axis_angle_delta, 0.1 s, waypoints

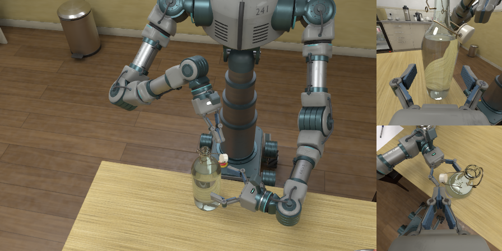R 437 -24 998, 57 42 -71, 60 -80 1, 0. L 523 -12 895, -34 -94 -6, -94 34 0, 96. Camera 1165 79 1896, -64 -17 -75, -19 98 -6

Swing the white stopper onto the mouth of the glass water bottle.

right position: 0.9 0.7 -4.5; rotation: 0.45 -0.85 0.28 0.8
left position: -1.7 -4.4 -0.5; rotation: -0.08 -0.26 0.96 0.8
